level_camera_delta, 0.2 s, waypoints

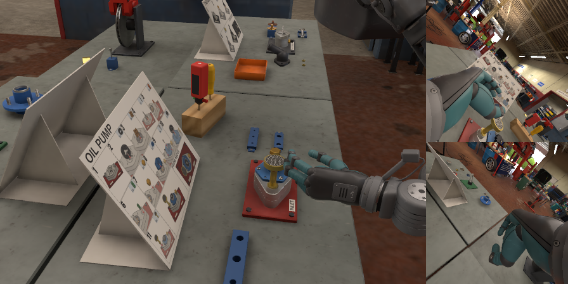R -89 267 1564, -1 100 0, -98 -1 -20, 13, tips 17 27 107, 17 67 108, 6 43 74, -10 41 66. L 183 438 675, -34 8 94, 94 4 33, 32, tips 15 -23 124, 24 -70 125, 7 -70 125, -10 -40 66. Base. Camera 655, 0 52 86, 100 -1 0

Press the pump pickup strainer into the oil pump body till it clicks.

done
